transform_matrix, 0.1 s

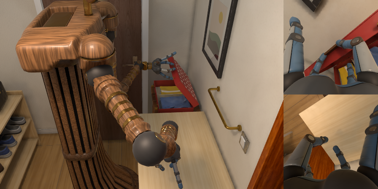R 401 -326 239, 0 0 -100, 94 33 0, 30, tips 0 -25 179, 144 0 159, 0 25 178, -145 0 159. L 573 590 346, 100 0 -7, 0 -100 0, 53, tips 0 37 178, 124 0 174, -1 -36 177, -116 0 177. Base. Camera 223 -1177 1341, 4 81 -58, 100 -6 -1
right matrix: -0.334 0.943 0.004 0.401 0.943 0.334 0.000 -0.326 -0.002 0.004 -1.000 0.239; gripper: 0.030; thumb: 0.000 -0.025 0.179; index: 0.144 0.000 0.159; middle: 0.000 0.025 0.178; ring: -0.145 0.000 0.159
left matrix: 0.070 -0.004 0.998 0.573 -0.001 -1.000 -0.003 0.590 0.998 -0.001 -0.070 0.346; gripper: 0.053; thumb: 0.000 0.037 0.178; index: 0.124 0.000 0.174; middle: -0.001 -0.036 0.177; ring: -0.116 0.000 0.177
base: 0.000 0.000 0.000

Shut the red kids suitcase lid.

right gripper: 0.031; index: 0.146 0.000 0.157; middle: 0.000 0.026 0.179; ring: -0.146 0.000 0.157
left matrix: 0.073 -0.003 0.997 0.568 -0.001 -1.000 -0.003 0.591 0.997 -0.001 -0.073 0.344; gripper: 0.039; thumb: 0.000 0.017 0.169; index: 0.130 0.000 0.170; middle: 0.000 -0.008 0.163
